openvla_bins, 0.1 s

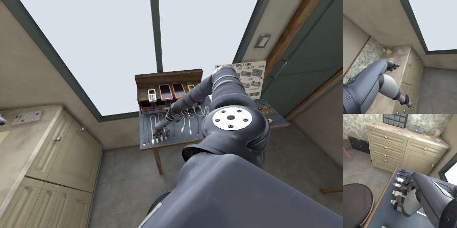R -62 155 762, 3 91 42, -99 9 -13, 8, tips 17 31 106, 18 64 108, 6 43 74, -10 40 66, -21 39 59. L -479 -10 319, 0 65 76, 79 46 -39, 96, tips 15 12 123, 21 -106 124, 4 -106 125, -13 -107 122, -28 -104 102. Base. Head -53 50. Camera 691, 0 -65 -76

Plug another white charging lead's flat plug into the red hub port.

128 130 130 128 128 128 21 128 128 128 128 128 128 128 128 128 128 128 128 128 128 128 128 128 128 128 128 128 255 128 128 128 128 128 128 128 128 128 128 128 128 128 128 128 128 128 128 128 128
